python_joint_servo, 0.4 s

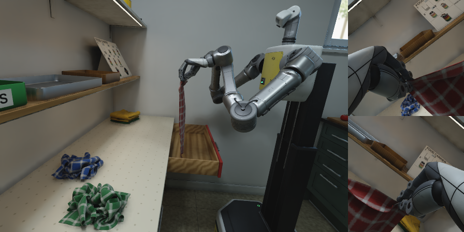R joints 34 29 -22 138 8 -97 40, 606 -184 1239, 47 5 -88, 88 9 47, 0, tips 17 44 134, 26 54 136, 5 53 136, -12 51 131. L joints 42 30 -37 135 5 -100 52, 608 112 1238, 46 -5 -88, -88 10 -47, 0, tips 18 -48 133, 28 -57 135, 7 -55 134, -11 -52 132. Torso joints 865. Base. Camera 625 1142 1313, 2 -97 -26, -100 -4 7
right.servo_j([0.590, 0.504, -0.388, 2.406, 0.142, -1.695, 0.694])
right.gripper.move(0.000)
right.move_thumb(0.017, 0.044, 0.134)
right.move_index(0.026, 0.054, 0.136)
right.move_middle(0.005, 0.053, 0.136)
right.move_ring(-0.012, 0.051, 0.131)
left.servo_j([0.734, 0.516, -0.639, 2.357, 0.080, -1.738, 0.905])
left.gripper.move(0.000)
left.move_thumb(0.018, -0.048, 0.133)
left.move_index(0.028, -0.057, 0.135)
left.move_middle(0.007, -0.055, 0.134)
left.move_ring(-0.011, -0.052, 0.132)
torso.move(0.865)
base.move(0.000, 0.000, 0.000)

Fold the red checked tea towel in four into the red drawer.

right.servo_j([0.590, 0.504, -0.389, 2.417, 0.140, -1.705, 0.696])
right.move_thumb(0.022, 0.082, 0.113)
right.move_index(0.018, 0.031, 0.124)
right.move_middle(0.005, 0.040, 0.129)
left.servo_j([0.733, 0.516, -0.640, 2.368, 0.077, -1.747, 0.906])
left.move_thumb(0.022, -0.081, 0.115)
left.move_index(0.020, -0.036, 0.125)
left.move_middle(0.006, -0.045, 0.129)
base.move(0.083, 0.002, 0.000)
